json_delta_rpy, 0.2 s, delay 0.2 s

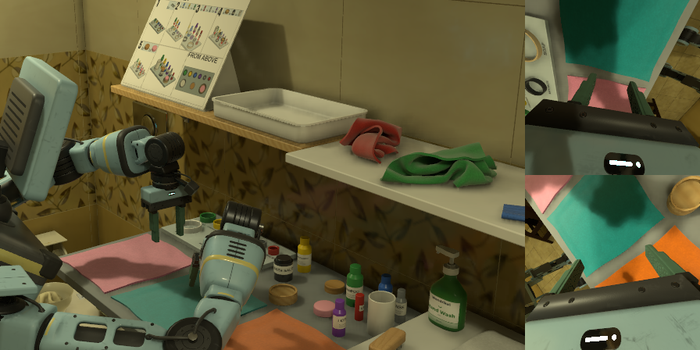R 572 -158 114, 6 52 -85, 92 -36 -15, 110. L 563 75 145, -1 -1 -100, -100 -8 1, 56. Base. Camera -137 -1422 832, 52 80 -31, 84 -54 0

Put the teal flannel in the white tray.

{"right": {"position": {"x": -0.3, "y": 15.2, "z": 4.5}, "rotation": {"roll": -6.0, "pitch": -0.6, "yaw": 6.3}}}
